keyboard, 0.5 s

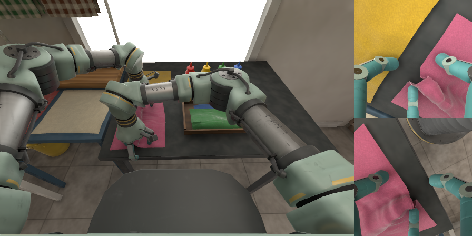R -150 495 265, 0 100 -8, -84 -4 -54, 71, tips 0 -48 146, 31 18 146, -39 24 146. L -166 495 520, -1 100 8, 91 4 -42, 59, tips 0 46 146, 28 -16 145, -30 -17 145. Base. Head 0 50. Camera 511, 0 77 64, 100 0 0

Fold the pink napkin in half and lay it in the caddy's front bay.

R> f1 w3 x35 thumb 0 10 -1 index -9 -6 -2 middle 10 -6 -2 L> d1 s4 x27 thumb 0 -7 -1 index -6 4 -1 middle 6 4 0
